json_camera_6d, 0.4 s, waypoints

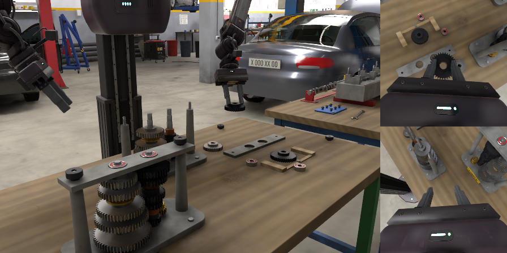R -310 -56 871, 56 74 36, 24 27 -93, 53. L 158 -88 1238, 11 95 -29, -98 6 -18, 36. Base. Camera 439, -1 -96 -29
{"right": {"position": [-0.310, -0.056, 0.871], "rotation": [0.792, -0.610, 0.025, 0.239, 0.273, -0.932], "gripper": 0.053}, "left": {"position": [0.158, -0.088, 1.238], "rotation": [0.150, -0.304, -0.941, -0.982, 0.064, -0.177], "gripper": 0.036}, "base": [0.000, 0.000, 0.000]}

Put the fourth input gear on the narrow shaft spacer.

{"right": {"position": [-0.310, -0.056, 0.871], "rotation": [0.792, -0.610, 0.025, 0.240, 0.273, -0.932], "gripper": 0.053}, "left": {"position": [0.074, -0.113, 1.123], "rotation": [-0.011, -0.301, -0.954, -1.000, 0.008, 0.009], "gripper": 0.000}, "base": [0.000, 0.000, 0.000]}
